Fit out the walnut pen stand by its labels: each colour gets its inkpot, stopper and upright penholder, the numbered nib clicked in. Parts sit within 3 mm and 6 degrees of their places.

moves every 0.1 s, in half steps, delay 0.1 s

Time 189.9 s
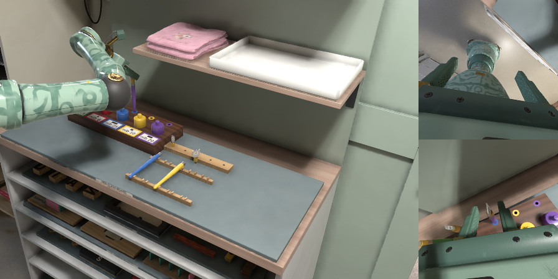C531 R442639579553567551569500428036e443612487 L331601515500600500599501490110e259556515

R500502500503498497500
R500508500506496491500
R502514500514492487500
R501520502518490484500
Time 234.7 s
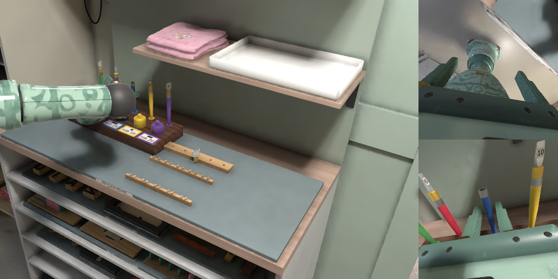C531 R442656580552510585585499447031e447614481 L331601515500600500599501490110e259558516

hold
hold
hold
R499496496
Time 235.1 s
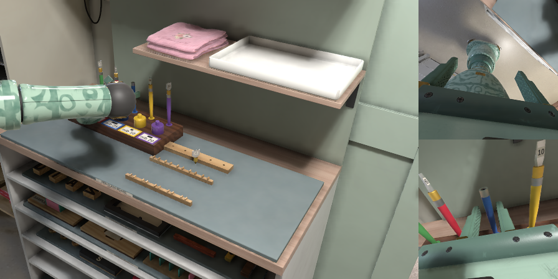C531 R442655580552510585585499447031e447614481 L331601515500600500599501490110e259558516

R492490483e506490493
R485484467
R494486451496502501500
R512490443491508504500
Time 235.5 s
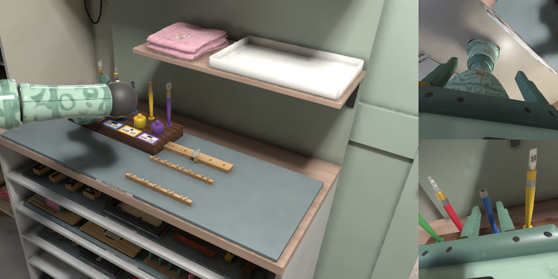C531 R440653574553511584585499447031e450612478 L331601515500600500599500490110e259558516

R538496437487514509500
R558502432482518514500
R574508428480520515500
R582510428479520517500
